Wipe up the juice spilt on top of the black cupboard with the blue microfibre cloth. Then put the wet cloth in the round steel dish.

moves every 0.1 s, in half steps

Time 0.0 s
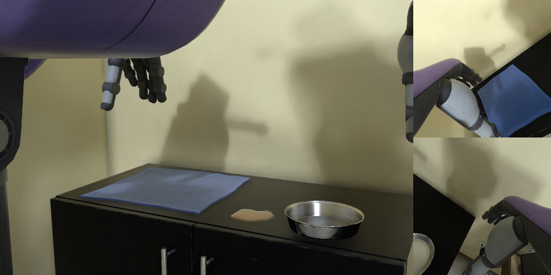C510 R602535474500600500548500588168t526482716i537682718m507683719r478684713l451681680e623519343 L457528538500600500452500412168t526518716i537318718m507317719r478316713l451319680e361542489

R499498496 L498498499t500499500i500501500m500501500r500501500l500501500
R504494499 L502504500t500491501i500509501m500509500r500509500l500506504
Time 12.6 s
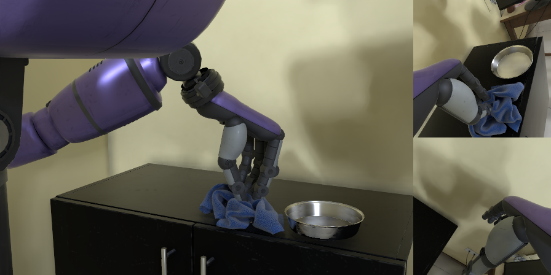C510 R624510483500600500548500588168t526481716i537682718m507683719r478684713l451681680e628504353 L524578499500600500407500463001t528441716i537413719m508416718r478412713l451408691e381550479

hold
hold
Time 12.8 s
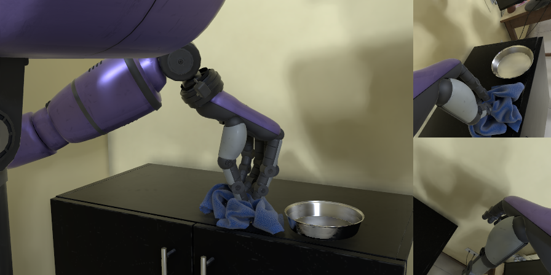C510 R624510483500600500548500588168t526481716i537682718m507683719r478684713l451681680e628504353 L524578499500600500407500463001t528441716i537413719m508416718r478412713l451408691e381550479

L500500498
hold
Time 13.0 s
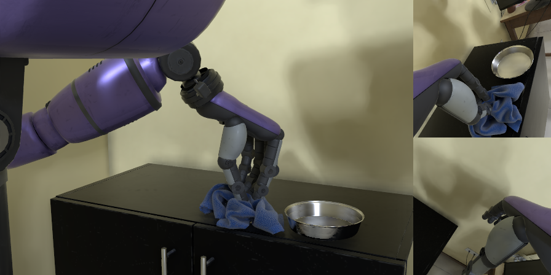C510 R624510483500600500548500588168t526481716i537682718m507683719r478684713l451681680e628504353 L525578499500600500407500463001t528441716i537413719m508416718r478412713l451408691e381550479

hold
hold
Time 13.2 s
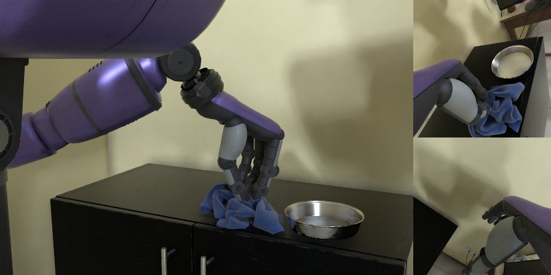C510 R624510483500600500548500588168t526481716i537682718m507683719r478684713l451681680e628504353 L525578499500600500407500463001t528441716i537413719m508416718r478412713l451408691e381550479

hold
hold
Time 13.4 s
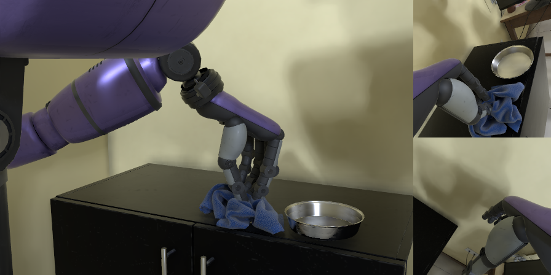C510 R624510483500600500548500588168t526481716i537682718m507683719r478684713l451681680e628504353 L525578499500600500407500463001t528441716i537413719m508416718r478412713l451408691e381550479

L495500512
L490502525
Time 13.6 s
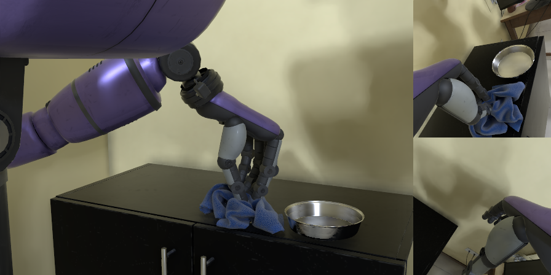C510 R624510483500600500548500588168t526481716i537682718m507683719r478684713l451681680e628504353 L524578501500600500407500463001t528441716i537413719m508416718r478412713l451408691e380550479

L473500523
L456500506
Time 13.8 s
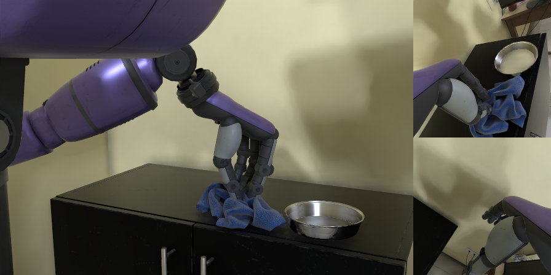C510 R624511483500600500548500588168t526481716i537682718m507683719r478684713l451681680e628504353 L521578503500600500407500463001t528441716i537413719m508416718r478412713l451408691e378550480

L447498478
L453500452
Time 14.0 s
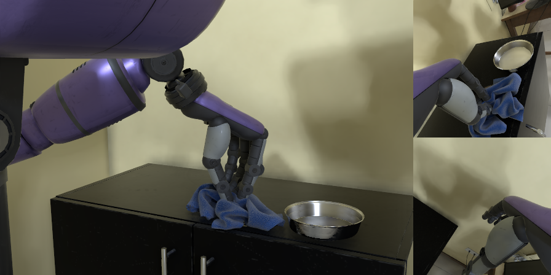C510 R624510483500600500548500588168t526481716i537682718m507683719r478684713l451681680e628504353 L515578500501600500407501463001t528441716i537413719m508416718r478412713l451408691e372551479

L487500435
L525502432
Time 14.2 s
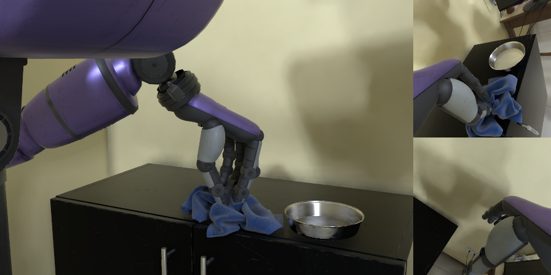C510 R624510483500600500548500588168t526481716i537682718m507683719r478684713l451681680e628504353 L515578494502600500407502463001t528441716i537413719m508416718r478412713l451408691e370553477

L556500443
L570500465
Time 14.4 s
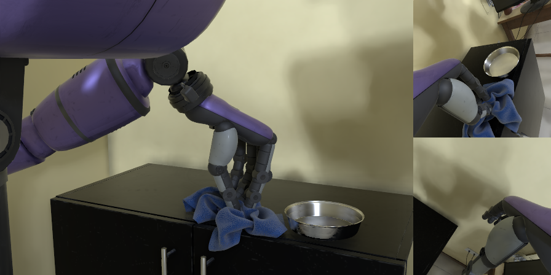C510 R624510483500600500548500588168t526481716i537682718m507683719r478684713l451681680e628504353 L521579489500600500407501463001t528441716i537413719m508416718r478412713l451408691e376554475

L573496495
L569496523
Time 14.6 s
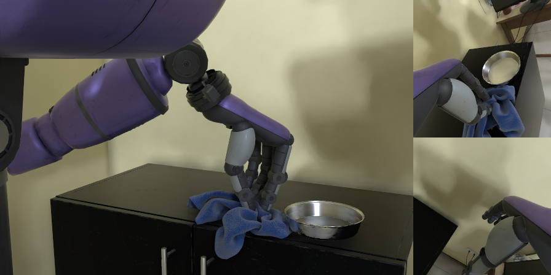C510 R624510483500600500548500588168t526481716i537682718m507683719r478684713l451681680e628504353 L529579489499600500407499463001t528441716i537413719m508416717r478412713l451408691e385553475

L554496547
L535496561
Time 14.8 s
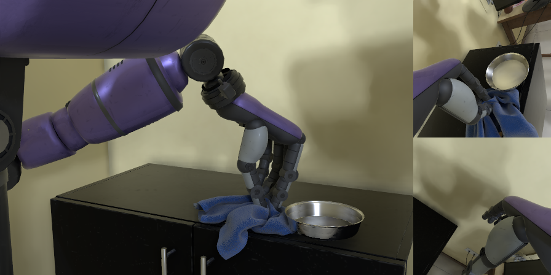C510 R624511483500600500548500588168t526481716i537682718m507683719r478684713l451681680e629504353 L535579495497600500407497464001t528441716i537413719m508416717r478412713l451408691e391550477

L505496571
L480496571
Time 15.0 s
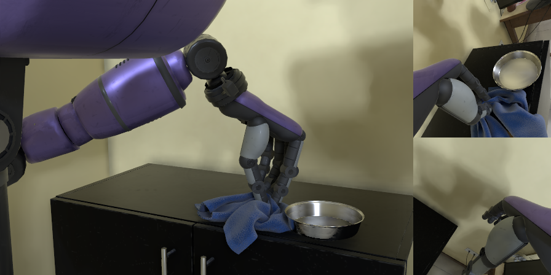C510 R624511483500600500548500588168t526481716i537682718m507683719r478684713l451681680e628504353 L535579503497600500407497464001t528441716i537413719m508416717r478412713l451408691e392547479

L454498558
L436498542
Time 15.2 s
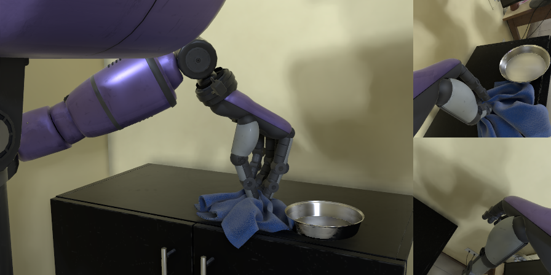C510 R624511483500600500548500588168t526481716i537682718m507683719r478684713l451681680e628504353 L529579509499600500407499464001t528441716i537413719m508416717r478412713l451408691e388547481

L425498514
L425498487
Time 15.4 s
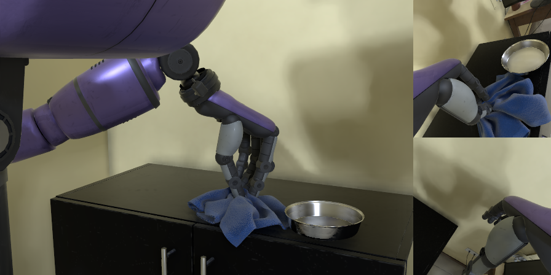C510 R624510483500600500548500588168t526481716i537682718m507683719r478684713l451681680e628504353 L522578510501600500407501463001t528441716i537413719m508416718r478412713l451408691e379548482

L437500460e452510495
L453502439
